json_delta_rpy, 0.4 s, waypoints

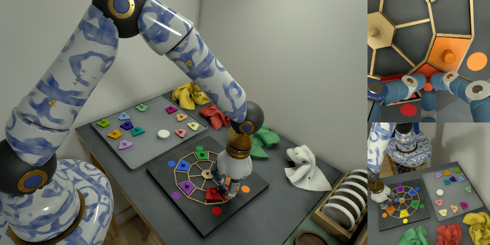R 395 -303 40, 0 0 -100, 0 -100 0, 7, tips 0 -12 146, 10 5 146, -10 5 146. Base. Camera -47 -406 611, 67 40 -62, 55 -83 6

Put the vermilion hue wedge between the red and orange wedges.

{"arm": {"position": {"x": 0.0, "y": 0.1, "z": -1.6}, "rotation": {"roll": 0.0, "pitch": -0.1, "yaw": 0.0}, "grip": 0.08, "thumb": {"thumb_x": 0.0, "thumb_y": -2.6, "thumb_z": 0.5}, "index": {"index_x": 1.6, "index_y": 1.5, "index_z": 0.6}, "middle": {"middle_x": -1.0, "middle_y": 1.0, "middle_z": 0.0}}, "base": {"forward": 0.1, "left": 0.1, "turn_left": 0.0}}
